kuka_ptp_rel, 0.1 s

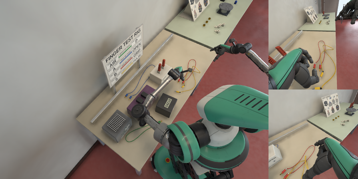R joints 45 82 -25 101 -91 58 -125, 554 -372 245, 17 61 -78, 90 -42 -13, 72, tips 15 -12 123, 16 105 124, 6 44 74, -10 40 67, -22 39 60. L joints 74 25 -67 101 -121 62 -123, 505 -105 169, -17 -44 -88, -92 39 -1, 11, tips 18 -28 107, 18 -65 108, 6 -43 74, -10 -40 66, -22 -39 60. Torso joints 233. Base. Camera -80 463 1185, 51 -15 -85, -35 -94 -5

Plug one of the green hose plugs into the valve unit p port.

R: GRIP(71.7)
L: GRIP(11.1)
SET_base({forward -12.8, left 1.6, turn_left 2.98})
